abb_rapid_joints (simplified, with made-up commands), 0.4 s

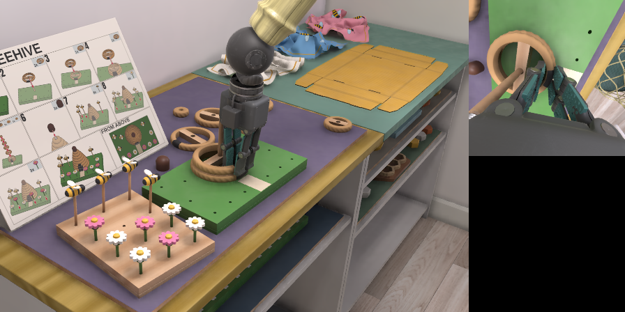R joints 145 15 12 116 -38 -34 -39, 671 -216 831, 5 -1 -100, -95 30 -5, 17. Torso joints 495. Camera 350 752 1414, 28 -83 -49, -94 -35 5
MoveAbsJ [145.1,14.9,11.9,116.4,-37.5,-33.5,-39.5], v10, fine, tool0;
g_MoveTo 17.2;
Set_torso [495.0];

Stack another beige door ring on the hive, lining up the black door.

MoveAbsJ [144.9,14.9,11.9,116.4,-37.6,-33.2,-39.5], v10, fine, tool0;
g_MoveTo 27.4;
